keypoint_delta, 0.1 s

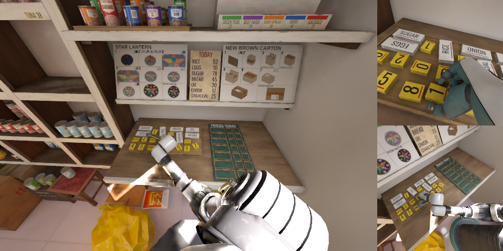R -191 631 540, -46 88 8, 12 -2 99, 25, tips 15 19 124, 15 74 125, 6 44 75, -10 41 66, -21 39 60. Base. Head -45 40. Camera 660, 0 65 76, 100 0 0

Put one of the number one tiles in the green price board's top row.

R500506500499500496501500505t500500500i500500500m500500499l500500500 B500500500
